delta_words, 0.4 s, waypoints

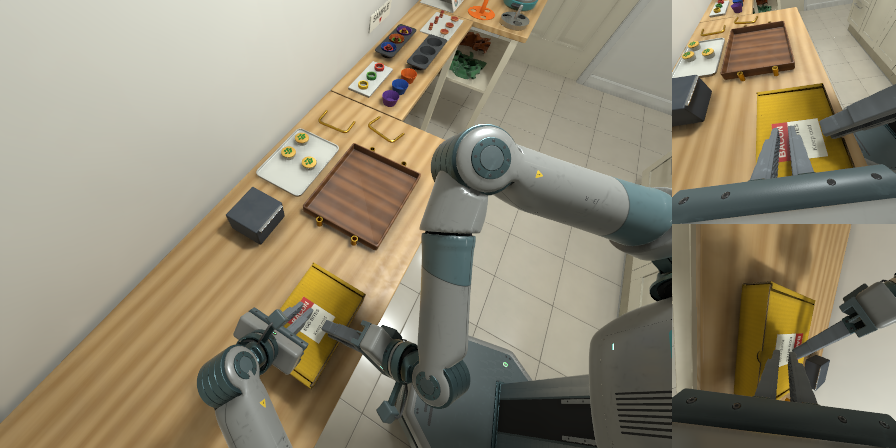R 17 700 140, -65 64 40, -55 -77 34, 15. L -49 712 183, 36 74 57, 85 -1 -53, 16. Base. Camera 810, 3 86 51, 100 -4 0

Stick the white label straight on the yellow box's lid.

R right 24 up 14 near 15 tipaway 0 L right 30 up 7 near 20 tipaway 0 B500500500
